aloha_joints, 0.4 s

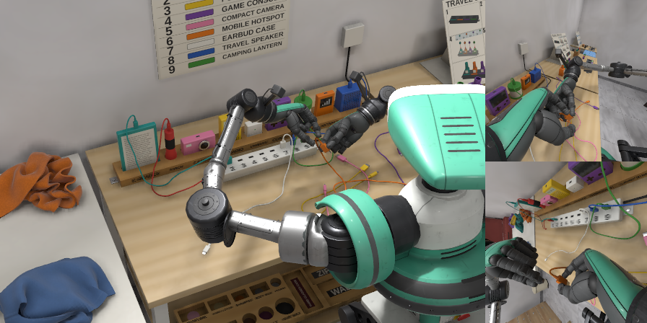R joints 66 42 -58 95 120 -64 67, 474 10 161, -57 82 0, 55 38 -74, 3, tips 15 34 124, 16 60 126, 7 45 63, -11 43 56, -22 42 51. L joints 85 47 -67 91 129 -71 -1, 473 53 209, -60 -43 -68, -58 82 -1, 11, tips 15 -28 124, 16 -65 125, 7 -44 74, -10 -40 66, -21 -39 60. Torso joints 198. Base. Camera -653 768 1324, 67 -31 -67, -41 -91 1
[1.488, 0.824, -1.164, 1.596, 2.251, -1.240, -0.009, 0.11, 0.015, -0.028, 0.124, 0.016, -0.065, 0.125, 0.007, -0.044, 0.074, -0.010, -0.040, 0.066, -0.021, -0.039, 0.060, 1.148, 0.738, -1.006, 1.651, 2.097, -1.116, 1.171, 0.04, 0.015, 0.034, 0.124, 0.016, 0.060, 0.126, 0.007, 0.045, 0.063, -0.011, 0.043, 0.056, -0.022, 0.042, 0.051, 0.198, 0.000, 0.000, 0.000]

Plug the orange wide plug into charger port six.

[1.501, 0.789, -1.182, 1.586, 2.224, -1.232, 0.037, 0.12, 0.015, -0.029, 0.124, 0.015, -0.065, 0.125, 0.006, -0.044, 0.075, -0.010, -0.040, 0.066, -0.021, -0.040, 0.060, 1.150, 0.737, -1.006, 1.649, 2.097, -1.118, 1.172, 0.00, 0.017, 0.045, 0.121, 0.017, 0.047, 0.122, 0.007, 0.045, 0.063, -0.010, 0.043, 0.056, -0.022, 0.041, 0.051, 0.198, 0.000, 0.000, 0.000]
